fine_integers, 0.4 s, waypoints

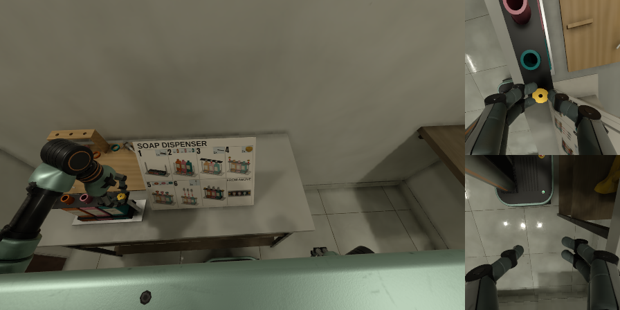R 129 -303 818, 0 0 -100, 100 0 0, 59, tips 0 -39 145, 12 38 146, -12 38 146. L 370 363 966, -1 0 -100, 97 -26 0, 15, tips 0 16 146, 12 -16 146, -12 -17 147. Base. Camera 122 -3 1545, 56 -3 -83, -5 -100 0
12897,-30261,81823,22185,22190,-15,5948,0,-3867,14539,1152,3792,14642,-1151,3792,14642,37011,36273,96564,-24930,-19106,91,1480,0,1552,14552,1151,-1605,14619,-1152,-1672,14655,0,0,0

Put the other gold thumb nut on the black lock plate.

12889,-30259,81832,22184,22191,-14,6013,0,-3898,14542,1152,3899,14660,-1152,3899,14660,36970,36214,96479,-24879,-19188,82,2301,0,2064,14595,1151,-2067,14628,-1151,-2123,14665,-4,-2,0
